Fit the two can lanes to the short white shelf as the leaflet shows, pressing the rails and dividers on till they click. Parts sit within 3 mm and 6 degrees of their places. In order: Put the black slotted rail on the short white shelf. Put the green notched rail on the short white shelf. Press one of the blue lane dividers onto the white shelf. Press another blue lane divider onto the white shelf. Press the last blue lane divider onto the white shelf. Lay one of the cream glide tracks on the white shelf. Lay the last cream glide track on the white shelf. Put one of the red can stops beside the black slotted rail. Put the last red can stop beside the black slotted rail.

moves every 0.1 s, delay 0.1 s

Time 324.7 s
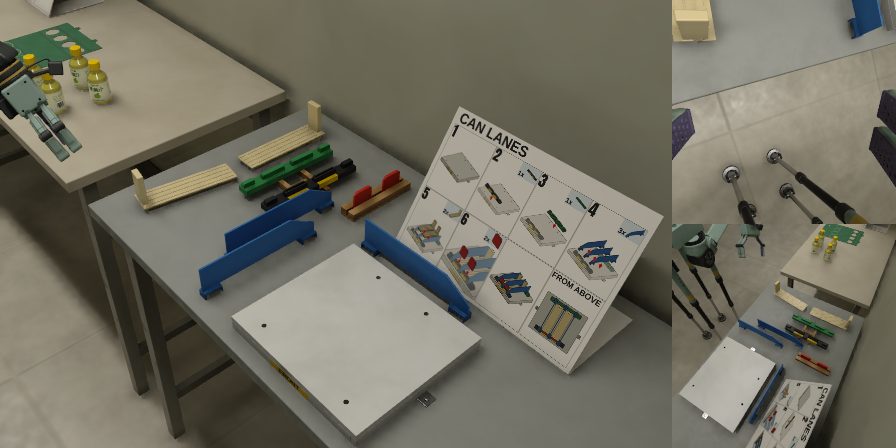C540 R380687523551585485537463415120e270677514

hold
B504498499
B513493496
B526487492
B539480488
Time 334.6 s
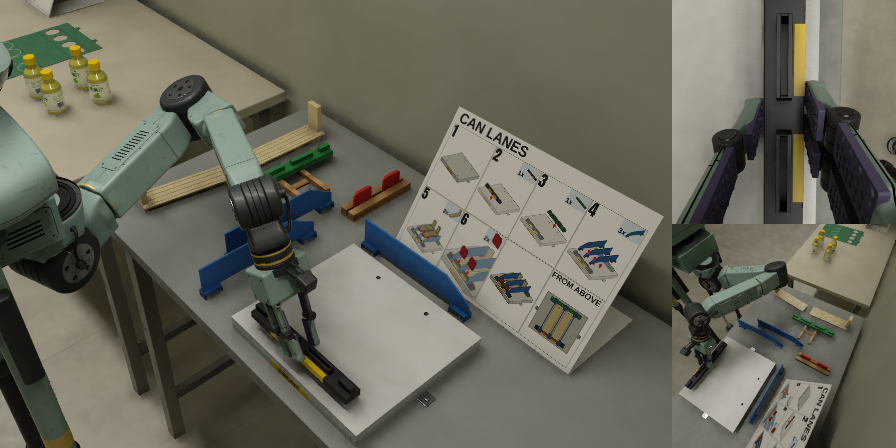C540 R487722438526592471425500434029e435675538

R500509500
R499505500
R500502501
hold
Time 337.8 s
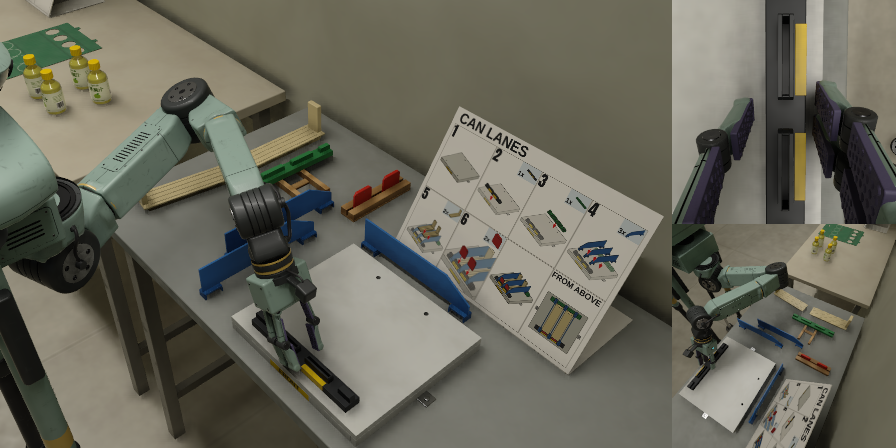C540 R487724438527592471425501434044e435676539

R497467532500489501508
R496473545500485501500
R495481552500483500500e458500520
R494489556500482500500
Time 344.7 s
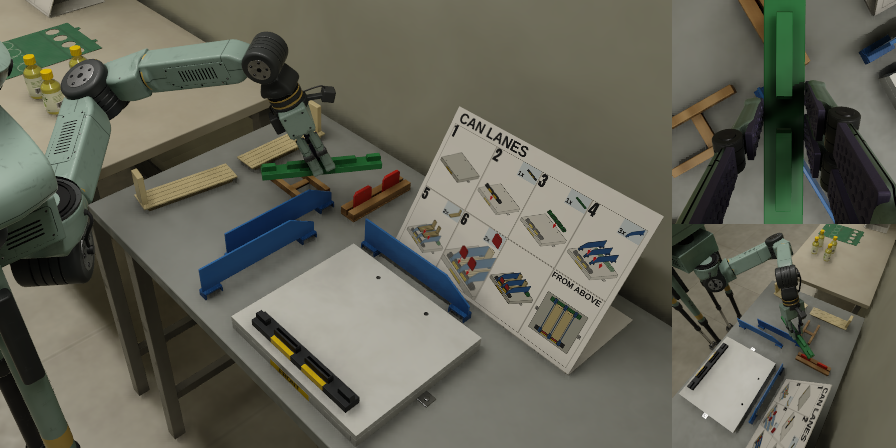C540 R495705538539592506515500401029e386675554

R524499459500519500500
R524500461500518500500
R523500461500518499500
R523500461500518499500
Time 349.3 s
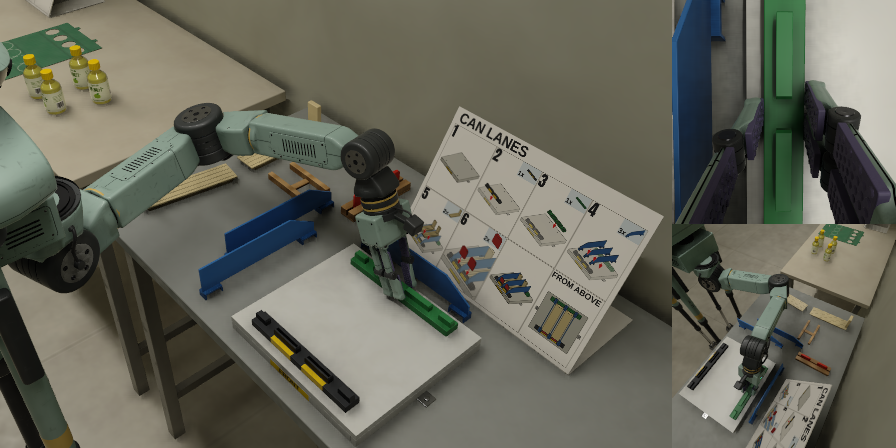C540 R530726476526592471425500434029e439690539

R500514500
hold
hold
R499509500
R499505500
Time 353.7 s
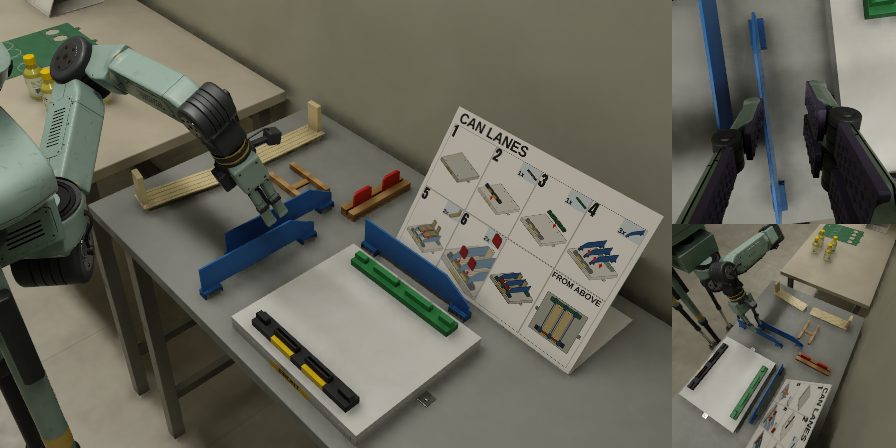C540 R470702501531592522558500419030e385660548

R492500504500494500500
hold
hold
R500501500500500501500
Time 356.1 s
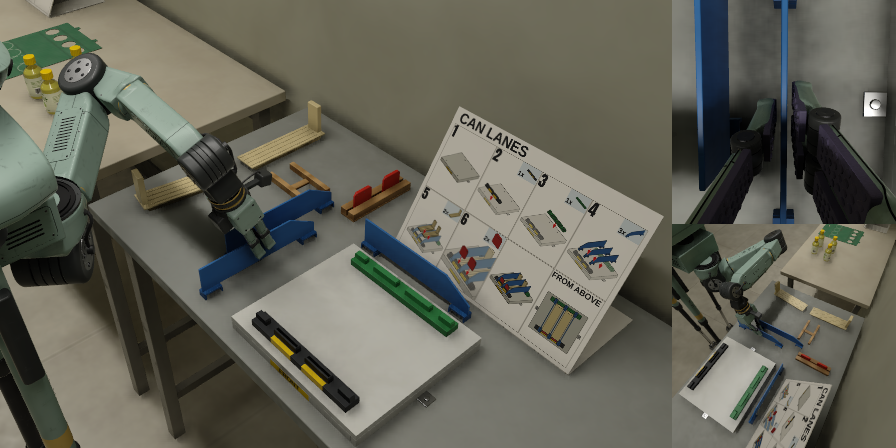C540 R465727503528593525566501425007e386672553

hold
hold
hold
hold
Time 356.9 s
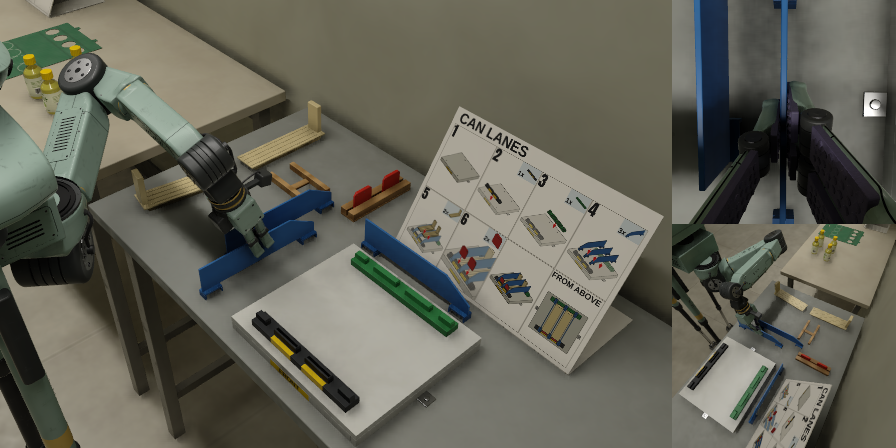C540 R465726503527593525566501425003e386672553

R505463494500508500500
R509463490500514500500
R512471488500517500500
R513480487500519500500
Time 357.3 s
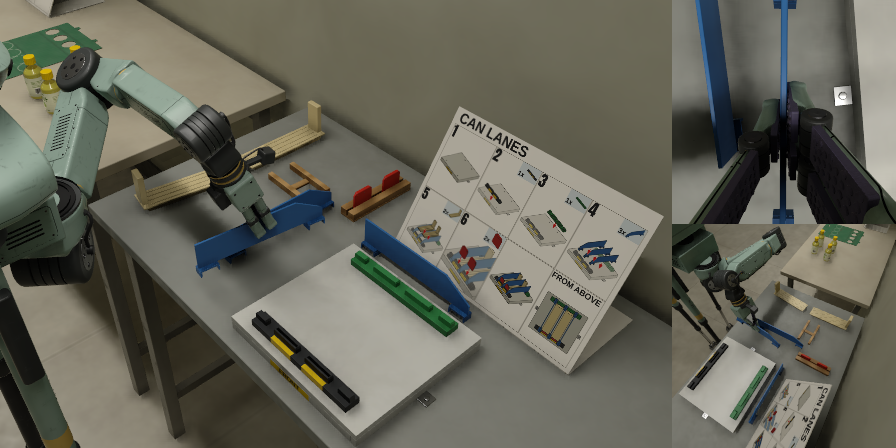C540 R468711500531593521555500416003e386668552

R513488487500519500500e515510503
R513491487500519500500
R513493487500519500500
R513495487500519500500
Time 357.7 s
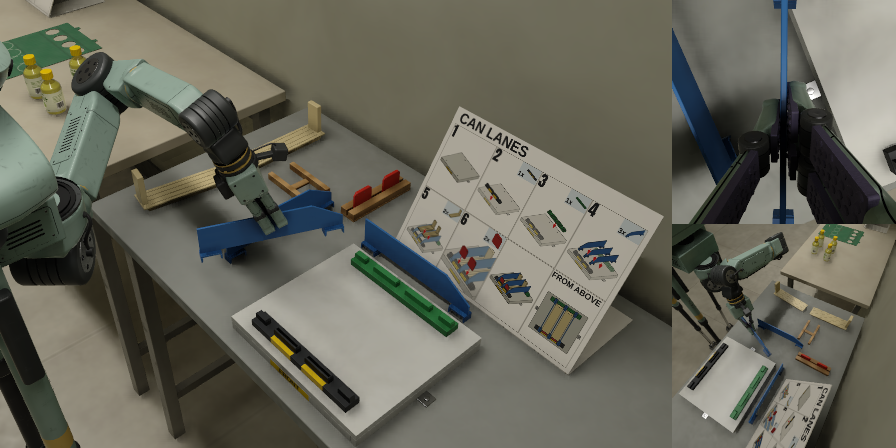C540 R474706494535593511528501404003e392671552

R513497487500519500500
R512498486499519500500
R512499486499519499500
R512500487500519499500
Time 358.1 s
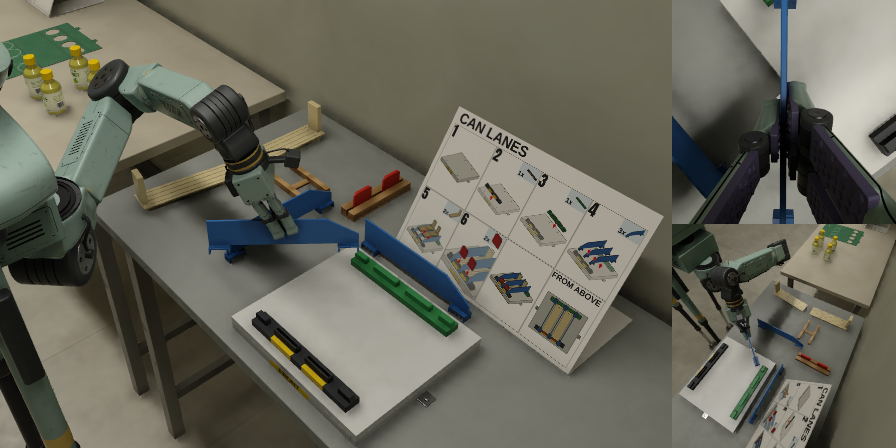C540 R479704489536593500501500400003e399675553

R513500487500519500500
R513500487500519500500
R512500486500519500500
R512500486500519500500
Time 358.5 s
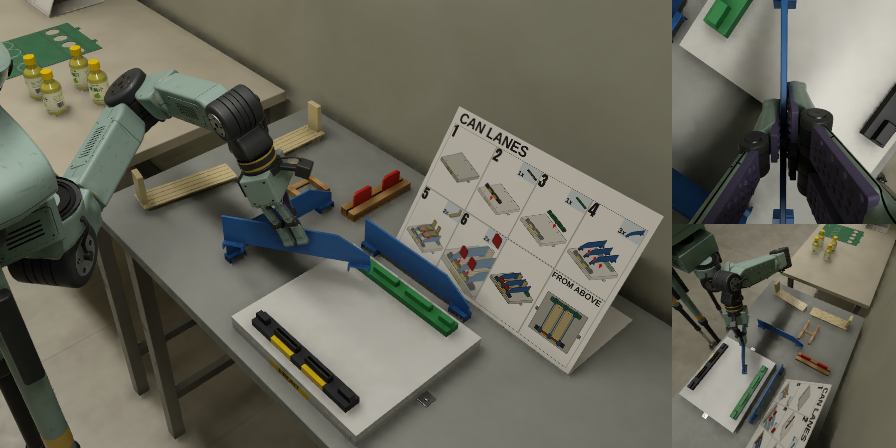C540 R484704483535593490472500404003e406679553

R512499487500518499500
R512500487499519499500
R512500487499519500500e521512495
R513500487500519500500e523512494
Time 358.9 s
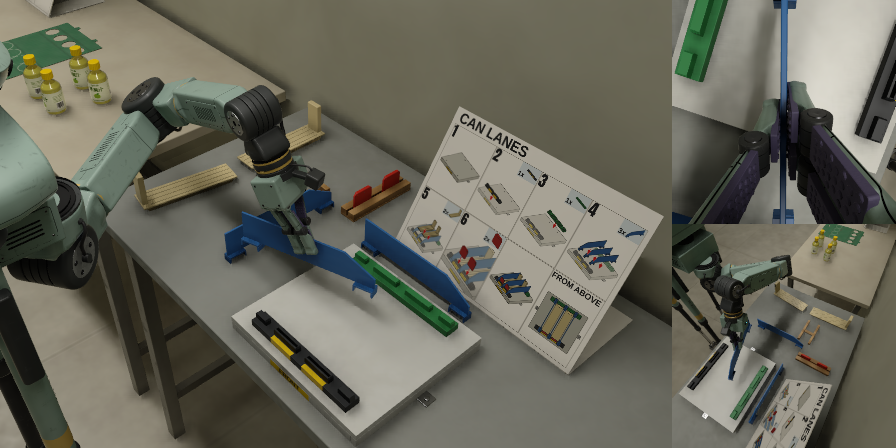C540 R489704477531593480446500416003e414683551

R512500487500519500500
R512500487500519500500
R512500487500519500500
R512500487500519499500
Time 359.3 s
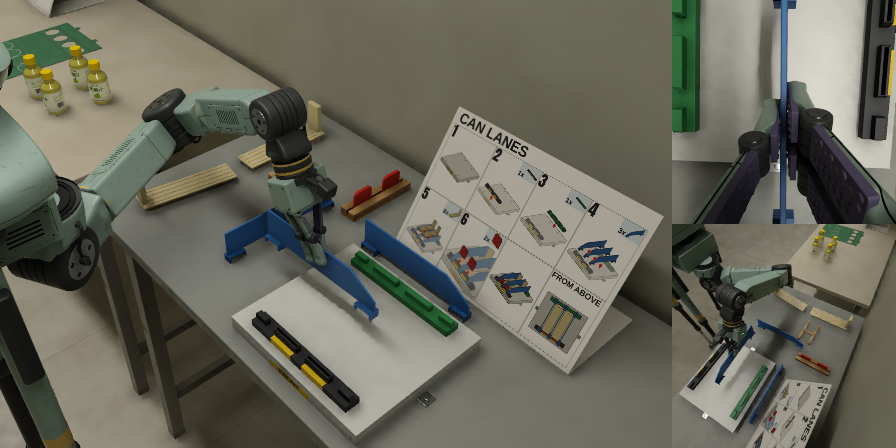C540 R495704471524593472425500434003e423687548

R511500487500518499500
R512499487500519500500
R512500487500519500500
R512500487500518500500
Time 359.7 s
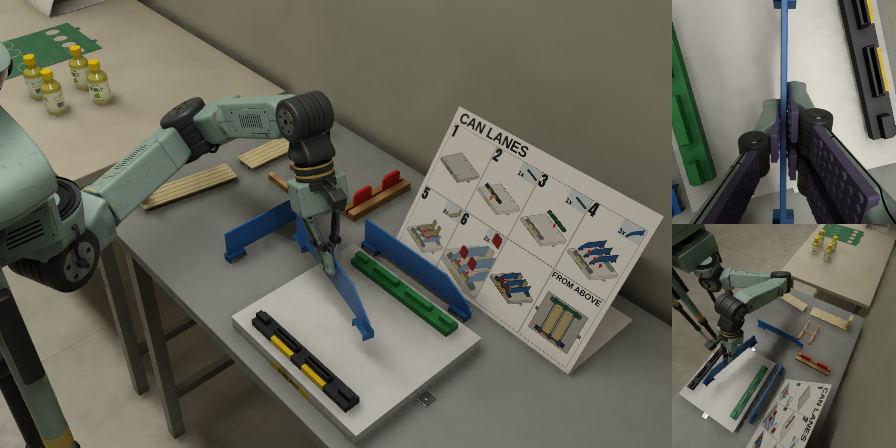C540 R500704466515593466409500458003e432689544

R512500487500518500500
R512500487500519500500
R511500487500519499500
R511500488500518499500e517494485
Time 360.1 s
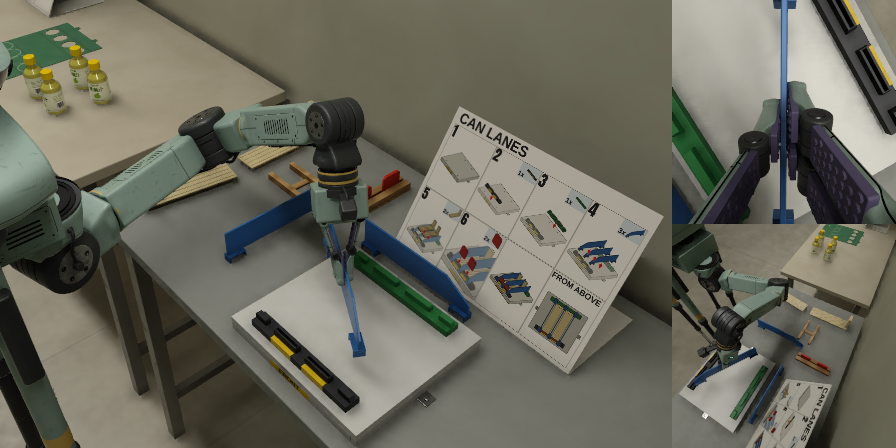C540 R505704460505593463401499485003e442690537

R512500488500519500500e516488484
R512500487500519500500e517488482
R512500487500519499500e515485482
R512500487500519499500e515486481
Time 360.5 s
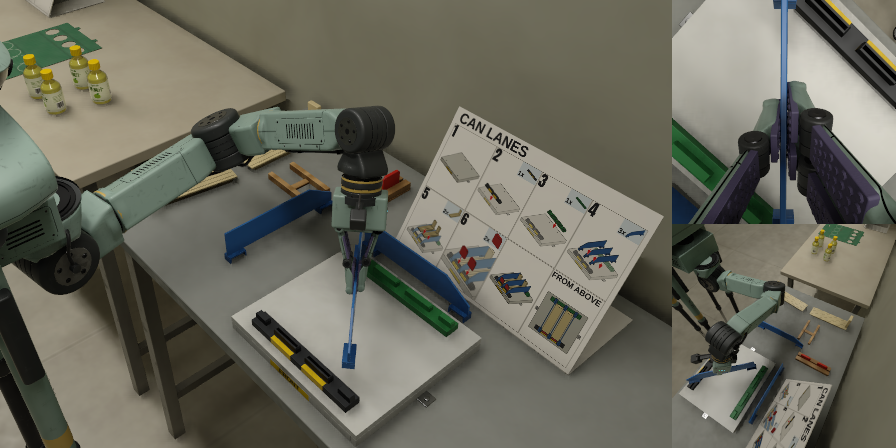C540 R510705455494593463401500514003e449687530

R511499488500518500500e516488479
R511500488500518500500e515486478
R512500488500519499500e514485477
R512500488500519499500e514483475
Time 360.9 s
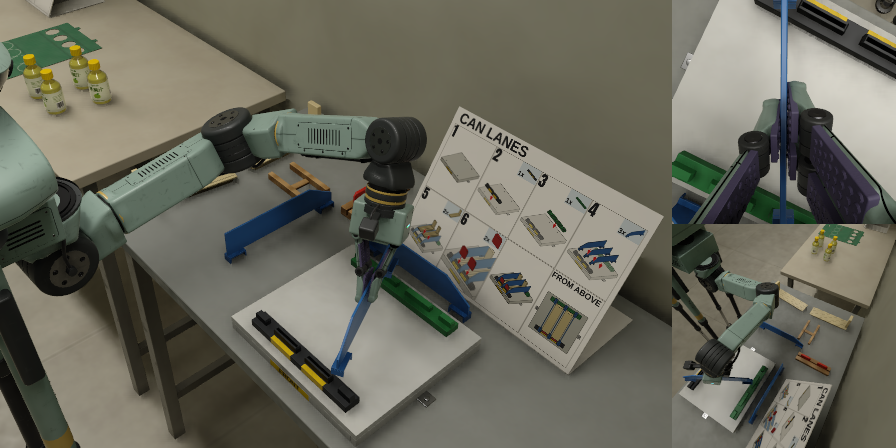C540 R515705449484593466409500541003e455681521

R512501487500518499500e515489474
R512501487500519500500e516494471
R511502488500518500500e515494471
R510503489500516499500e512492474
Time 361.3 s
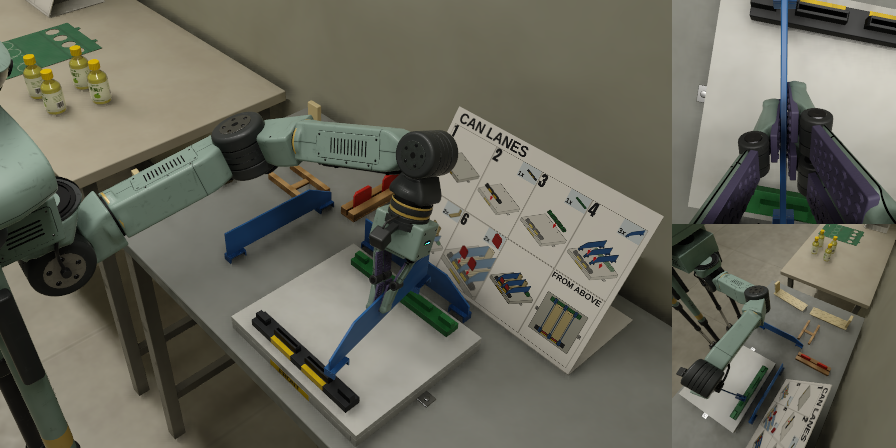C540 R519705445477593471422500562003e462677510

R507508493501511499500e508498483
R504512497501506499500e504502493
R501510499
R500503500
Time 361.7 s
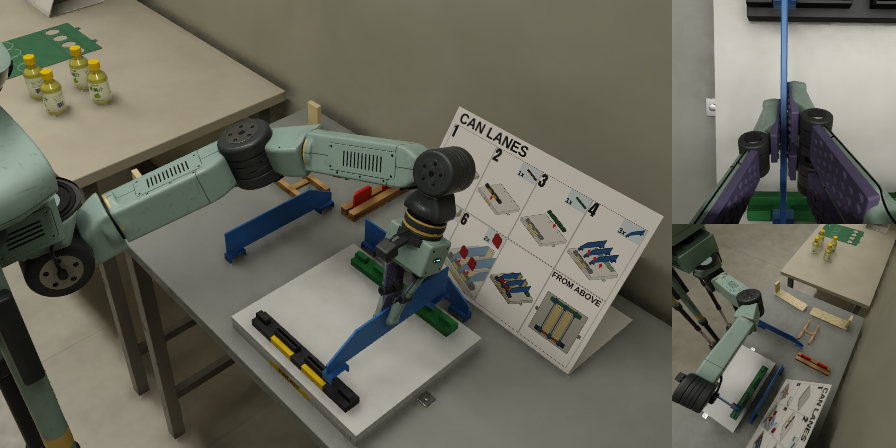C540 R523709441472593476434500575003e465675502

hold
hold
R500504500500500501500
R500508500
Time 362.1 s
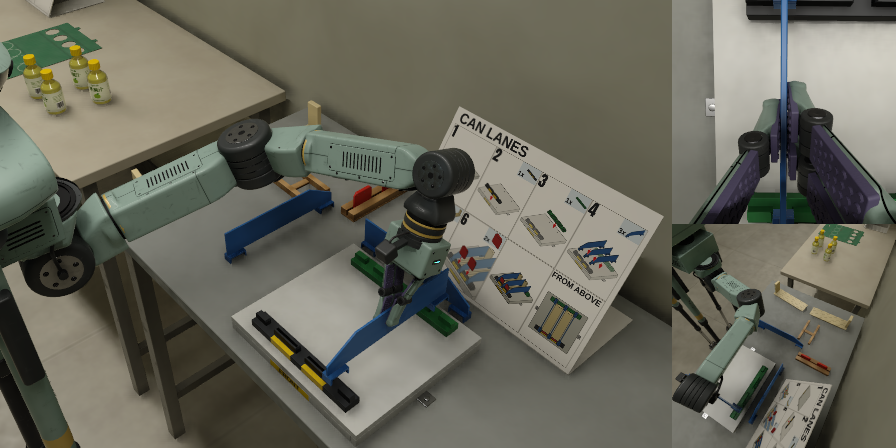C540 R523709441473593476434500575003e465676502

R500510500499501501500
R500509500
R500509500
R500509500
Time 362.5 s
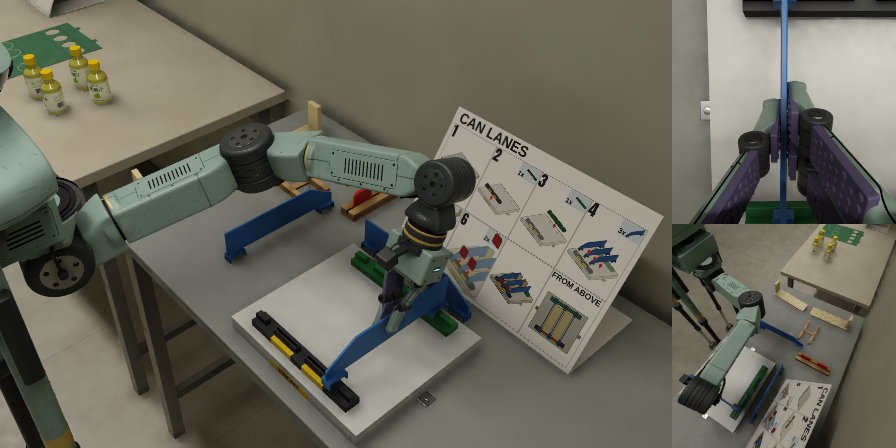C540 R522713441471592475435500576003e466678503

R500509500
R500508500
R500505500
R500502500
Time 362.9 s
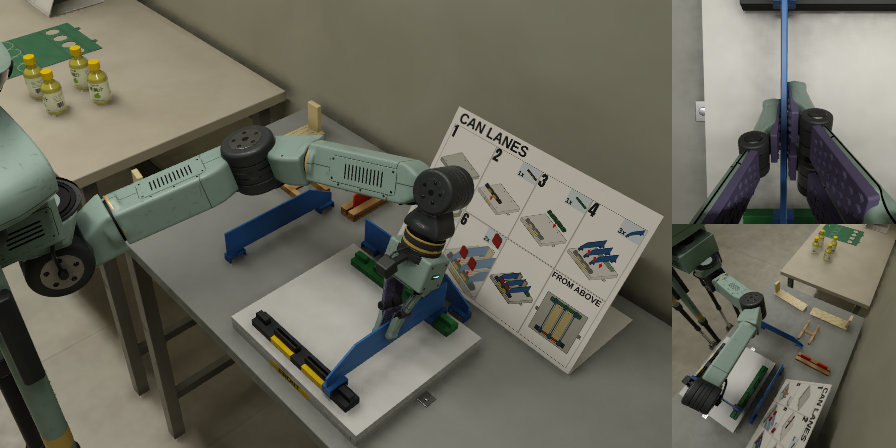C540 R523717441471592475434500575003e466680504

hold
hold
R500503500
R500506500
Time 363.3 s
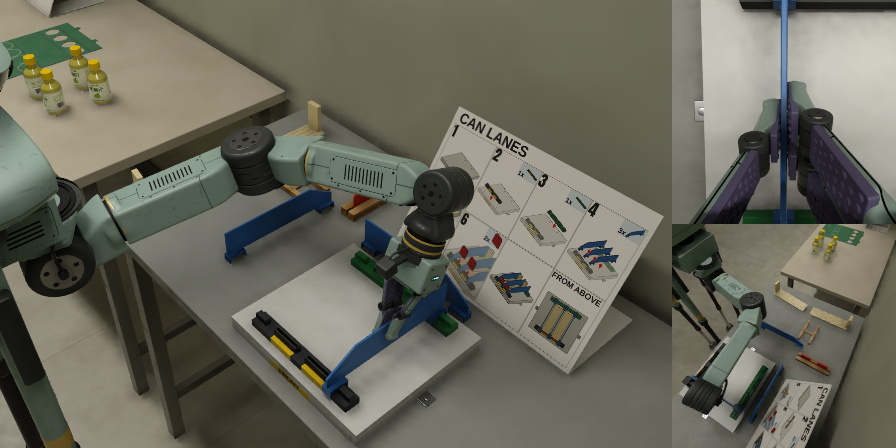C540 R523717441471593475434500575003e466680504

R500508500
R500508500
R500512500
R500515500
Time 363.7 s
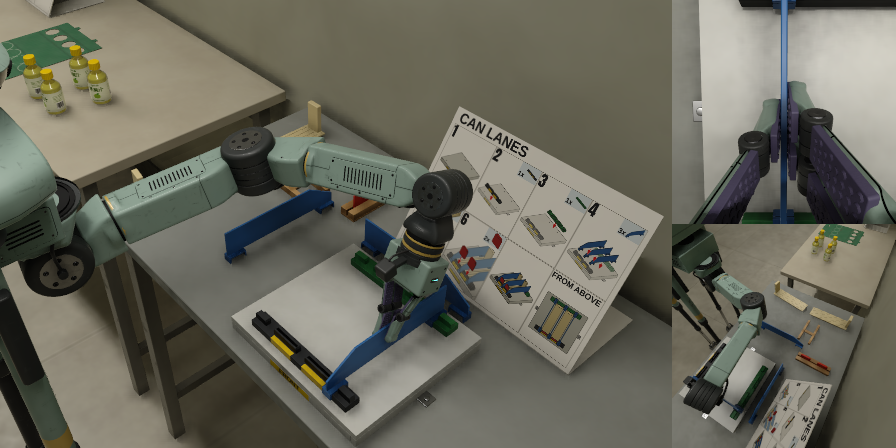C540 R523718441472593475434501575003e466681504

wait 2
R500517500
R500518500
hold
R500519500
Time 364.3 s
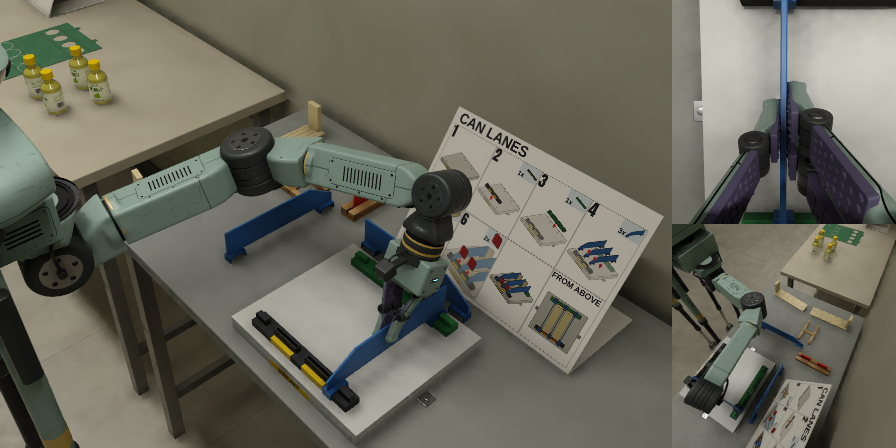C540 R523718441472593474434501575003e466681504

hold
R500519500501500501500
R500518500
R500514500
R500509500
R499504500
R499500500
R499499500
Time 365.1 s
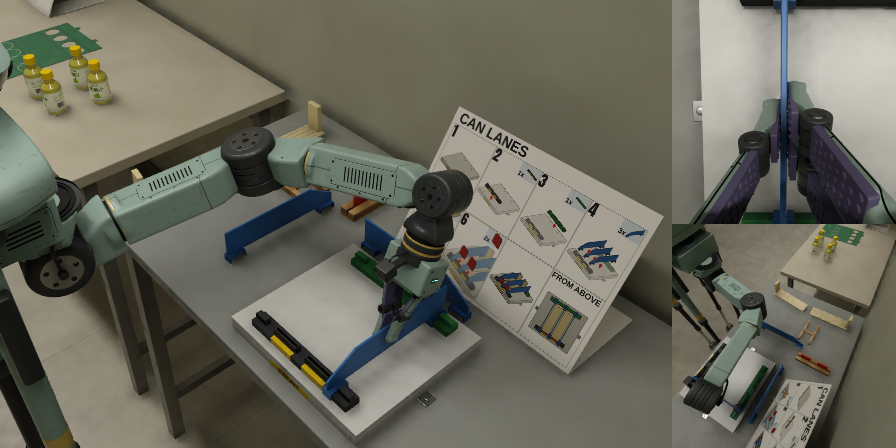C540 R523718441472593475434500575003e466681504

hold
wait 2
R500500500500500500512
hold
hold
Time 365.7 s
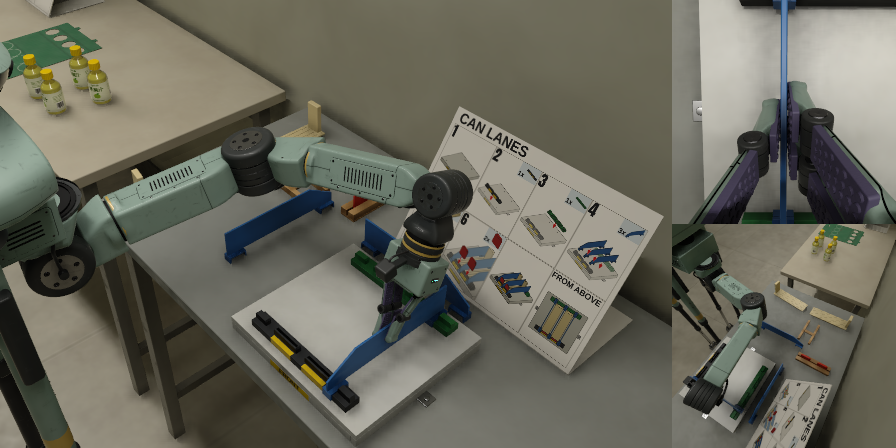C540 R523718441472593475434500575004e466681504

hold
hold
hold
R500487500
R500474501500499500500
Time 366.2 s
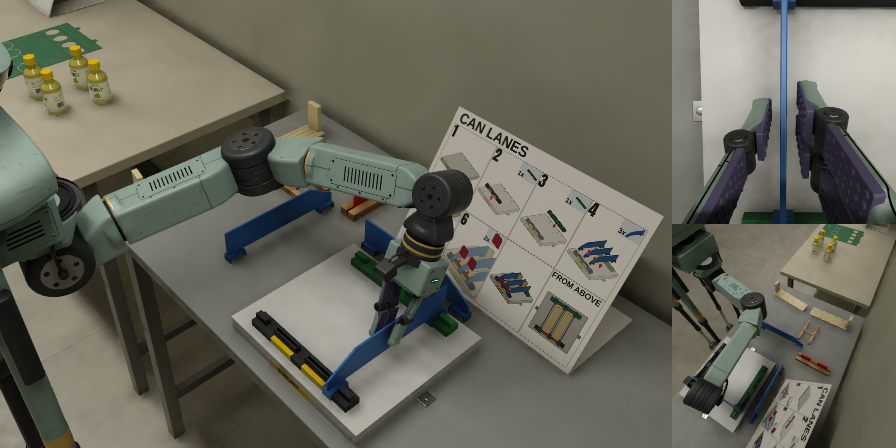C540 R523718441472593475434500575018e466681504

R502469507500493500500
R504475514500487501512
R505483519499484501500
R506490520499482501500
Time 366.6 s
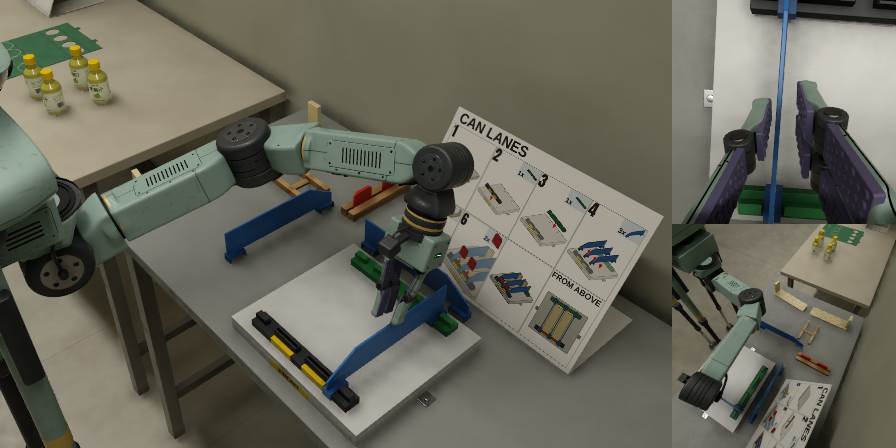C540 R523707444474593473427500568019e464676504

R506494521499481501500
R506496520499482500500
R507497521500481500500
R506498521500481500500
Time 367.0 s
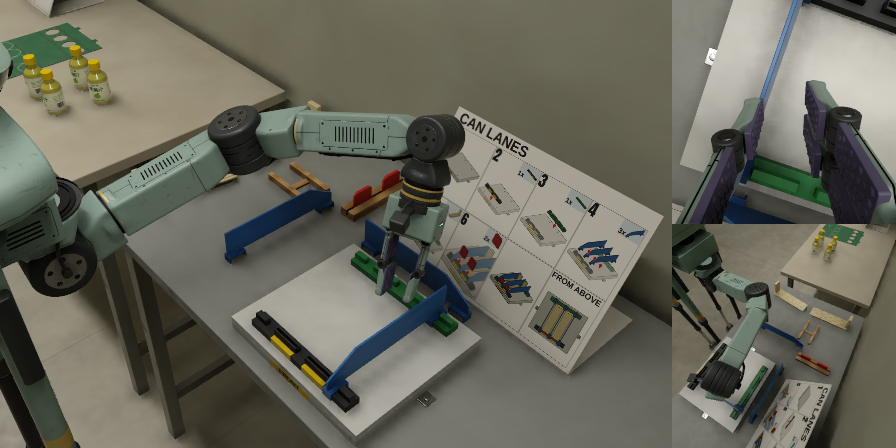C540 R526704453482592465411500546030e460674512

R506499521499481500500
R506499521499482500500e486496517
R507500521499482500500e486496516
R506500520499481500500e486496516
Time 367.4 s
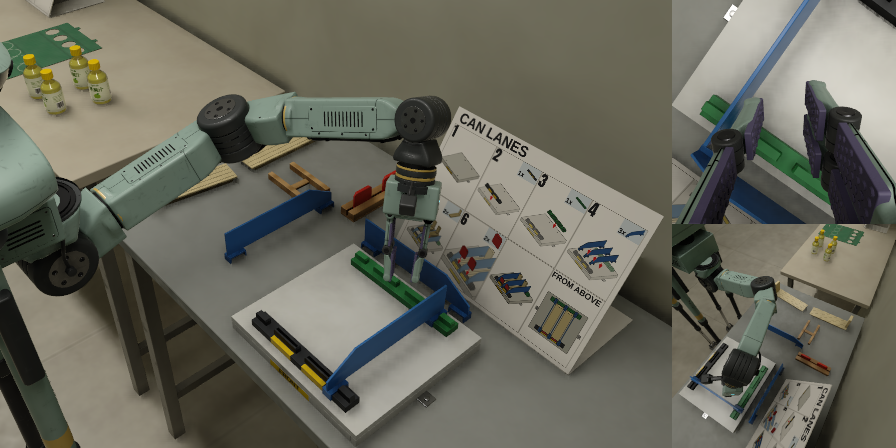C540 R529703462492592461402500520030e454673519

R506500521499481500500
R506500521499482500500
R506500521499482500500
R507500522500481500500
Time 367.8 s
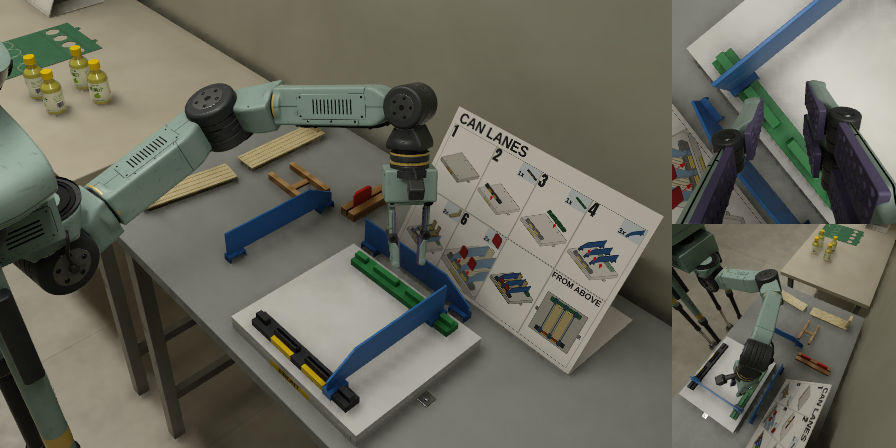C540 R532703471503591459400500493030e448672526

R506500521500481500500
R506500521499482500500
R506500521499482500500
R506500521499481499500
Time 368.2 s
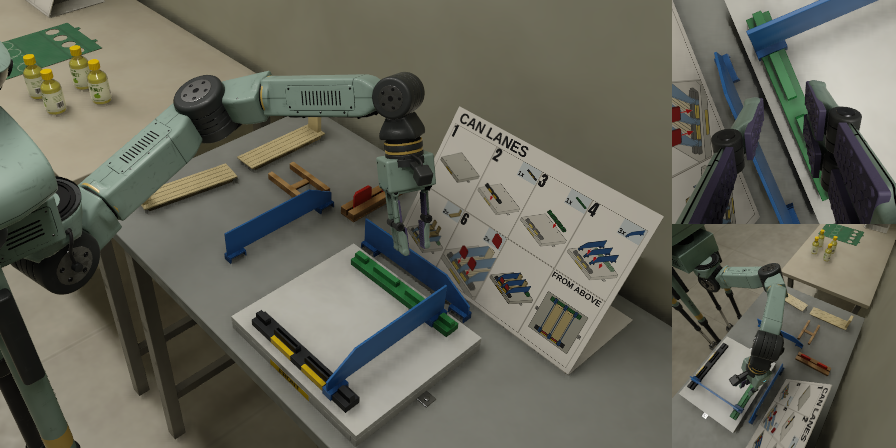C540 R534703480514591460406499466030e443670531

R506500520500482499500
R506500521500482499500
R505500517500485500500
R504500512499490500500
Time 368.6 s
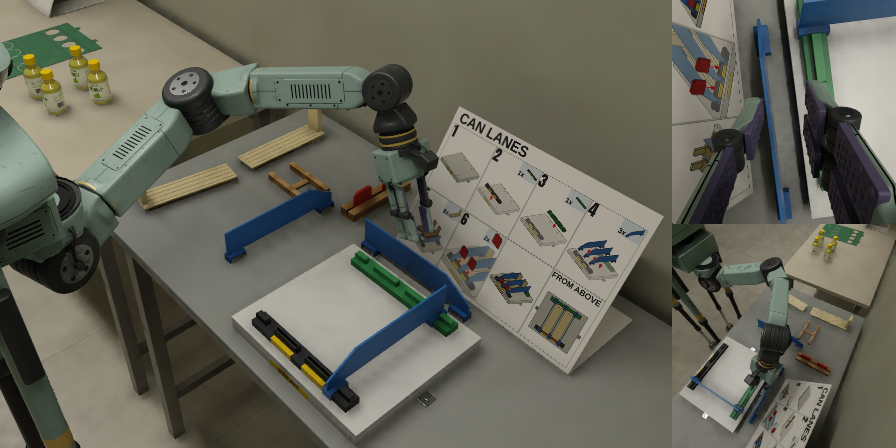C540 R537703489525590465419500442030e437668534

R502500506500495500500
R501500503500498500500
R500500500
hold
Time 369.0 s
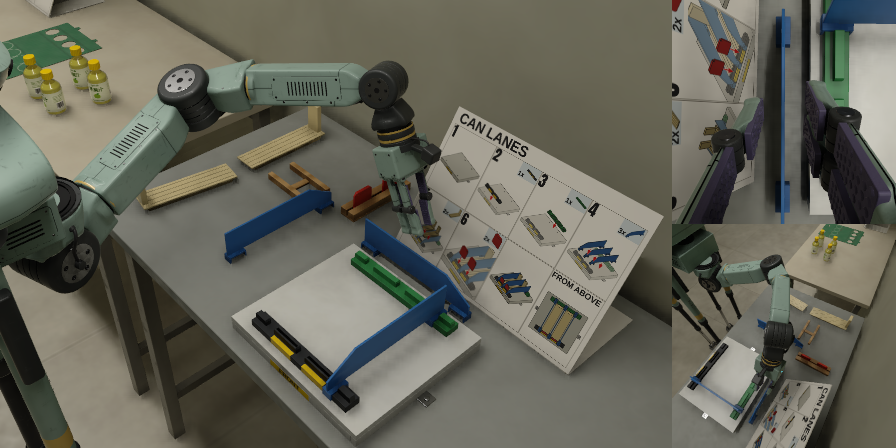C540 R538703492528590467425499434030e436668535

R500502500
R500508500
R500517499500500499500
R500524499
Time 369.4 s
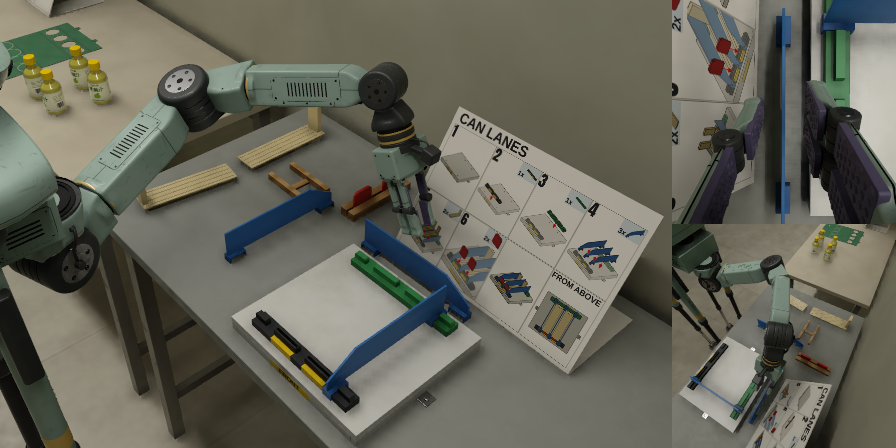C540 R538704492528590467425499434030e435668536

R500528500
R500529501
R500530500
R500526500
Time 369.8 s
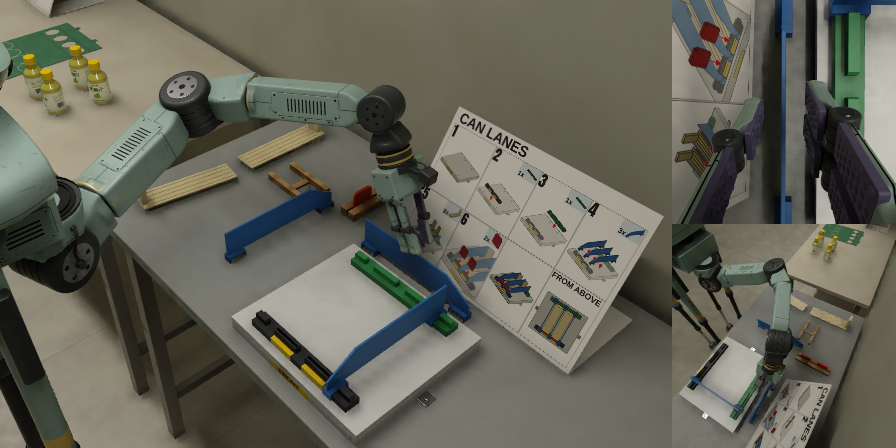C540 R538716492529590467425500434030e435673538

R500521500
R500515500
R500511500
R500506500
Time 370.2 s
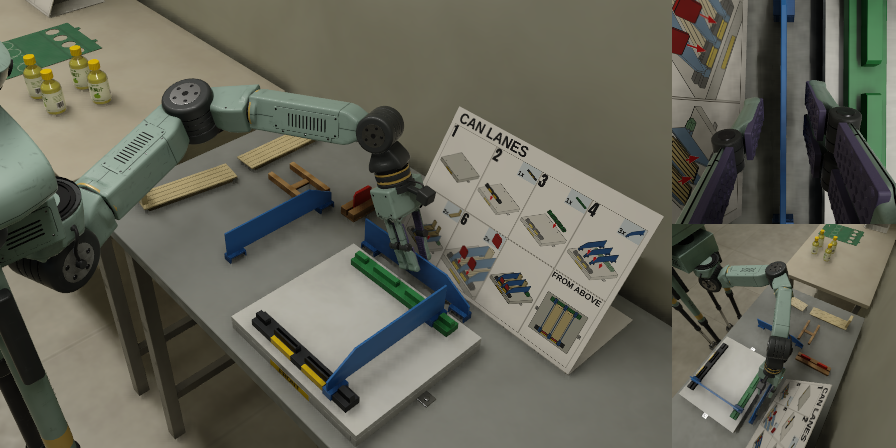C540 R538725492529590467425500434030e435678540

hold
hold
R500499500500500500470
hold
R500500500
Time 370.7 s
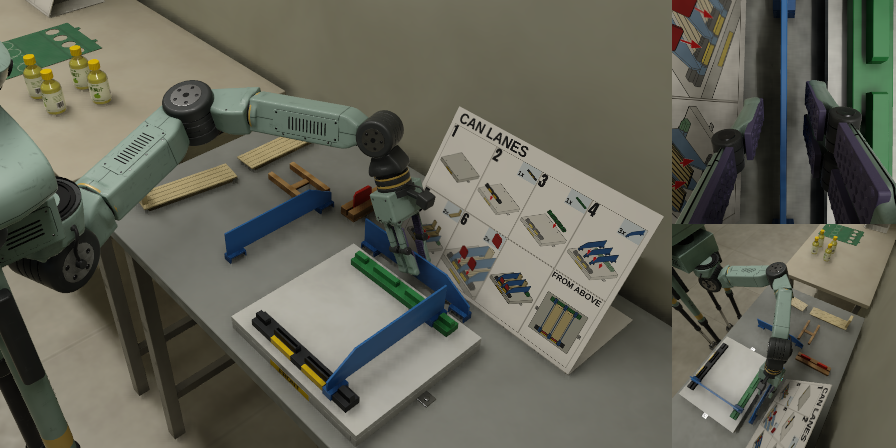C540 R538727492529590467425500434030e435678540

hold
hold
hold
hold
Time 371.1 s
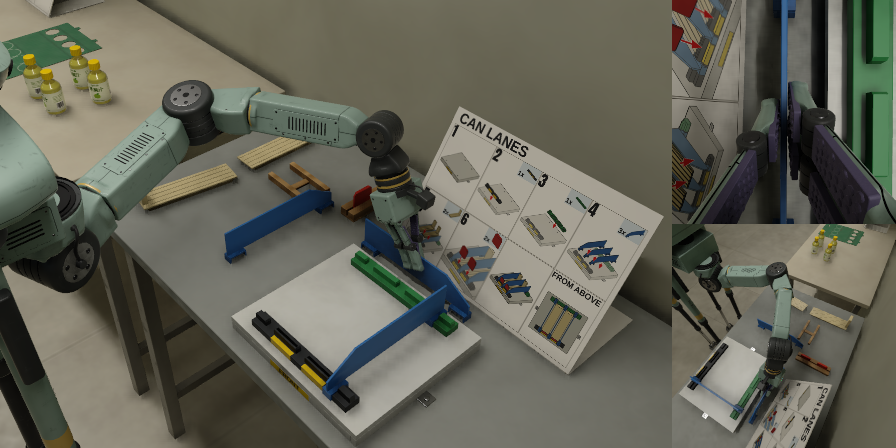C540 R538727492529590467425500434004e435678540

hold
hold
hold
hold
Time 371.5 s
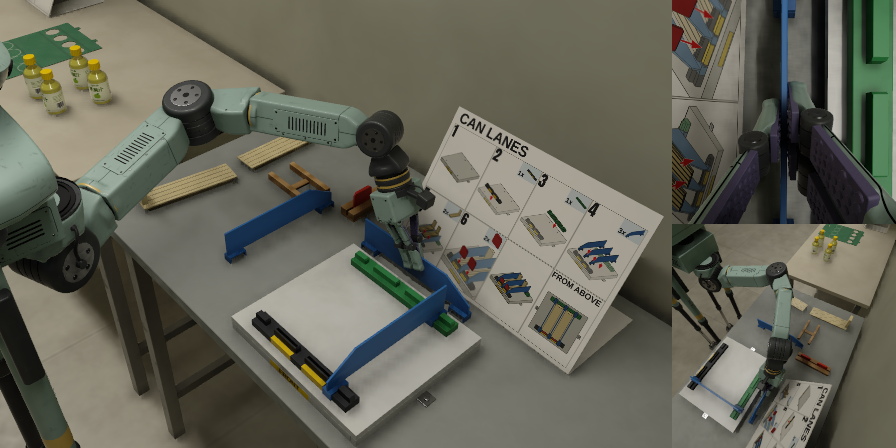C540 R538727492529590467425500434003e435678540

hold
R500486500
R500471500
R499457499501501500500
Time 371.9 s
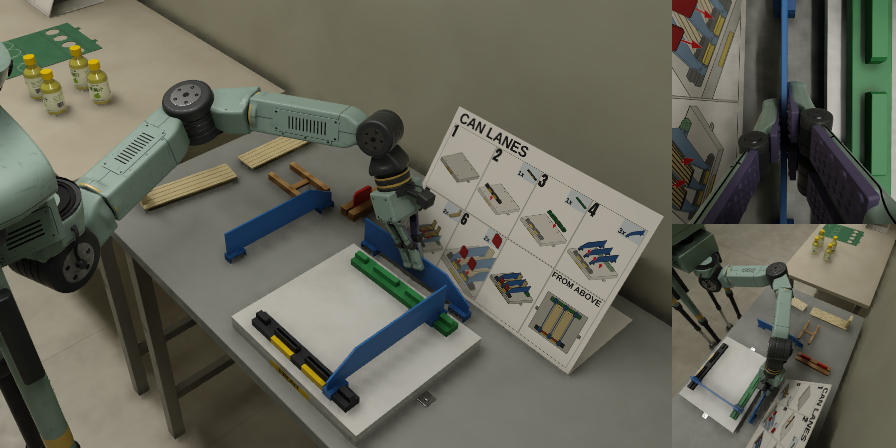C540 R538725492529590467425500434003e435678540

R498450498500502500500
R497448496500505500500
R495450493500509500500
R492465488500513500500
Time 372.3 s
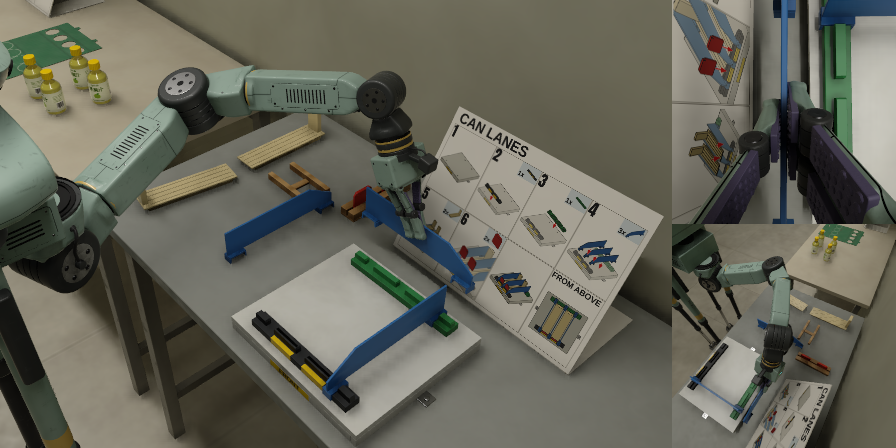C540 R537705491528590466422500437003e435669536

R490482485500517500500
R489494486500518500500
R488498485500519501500
R488500485500519501500
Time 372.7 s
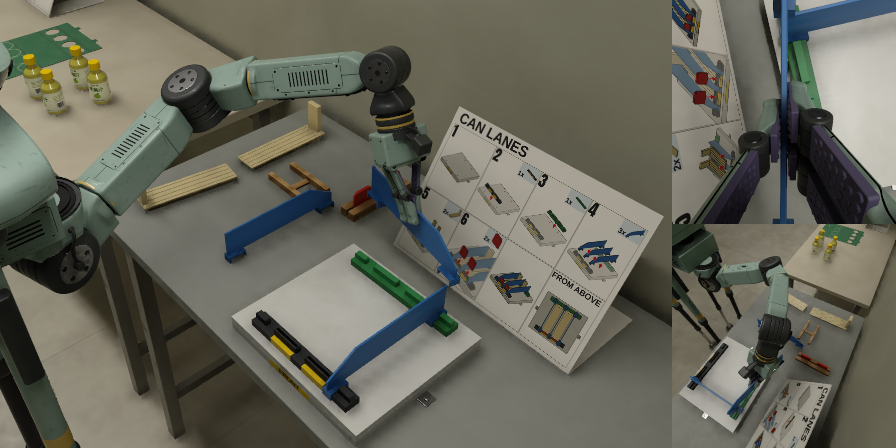C540 R533694486520590461410501456003e438667533

R488501484500519500500e508503495
R488501485499519500500e507502495
R488500485500519500500
R488499485500518501500
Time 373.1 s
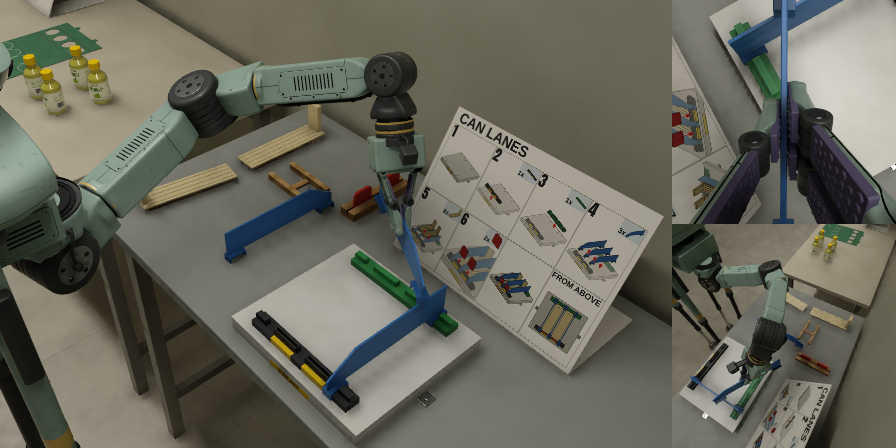C540 R528695479508590457401501483003e441669531

R488500484500519501500
R488500485500519500500
R488500485500519500500
R488500486500518500500
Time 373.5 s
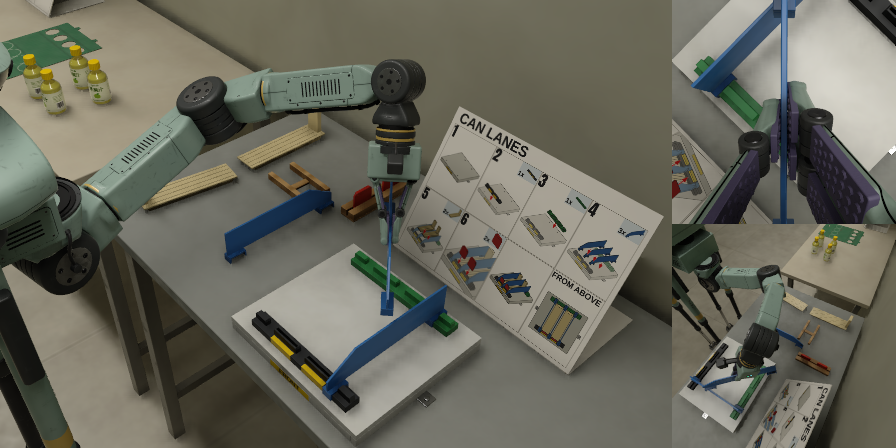C540 R523694472495590456401500511003e446670528

R488500485500519501500
R488500485500519501500
R488500485500518500500
R488500485500519500500
